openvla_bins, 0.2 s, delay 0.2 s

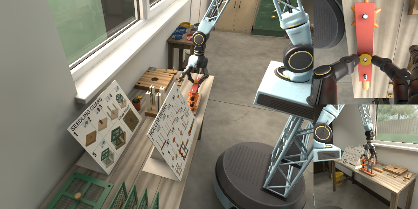R 249 -152 1311, 2 79 61, -92 -22 32, 23, tips 0 -25 175, 30 99 175, 0 21 178, -30 96 176. Camera 877, -3 -79 -61

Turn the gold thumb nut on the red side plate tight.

128 128 128 128 128 128 13 128 128 128 128 128 128 128 128 128 128 128 128
